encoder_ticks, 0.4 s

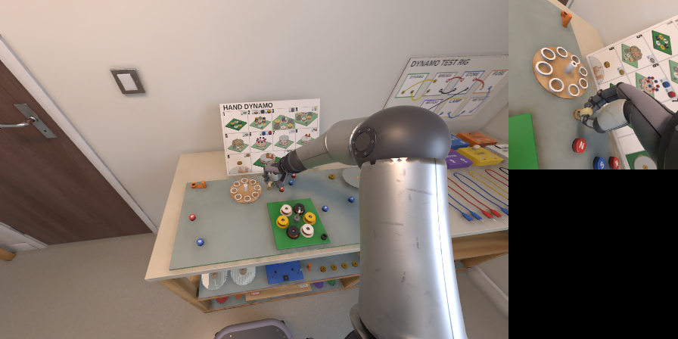R joints 137 9 1 96 55 -19 -90, 568 -133 45, 0 0 -100, 84 55 0, 10, tips 13 28 104, 20 51 105, 5 50 105, -8 34 52. Torso joints 666. Base. Camera 133 -12 544, 72 -9 -69, -13 -99 0
3610,2152,2060,3144,2676,1827,1023,10,13,28,104,20,51,105,5,50,105,-8,34,52,666,0,0,2048

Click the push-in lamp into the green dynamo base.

3795,2238,1990,3360,2673,1859,937,0,13,34,102,19,48,104,5,46,104,-8,34,49,667,0,0,2048
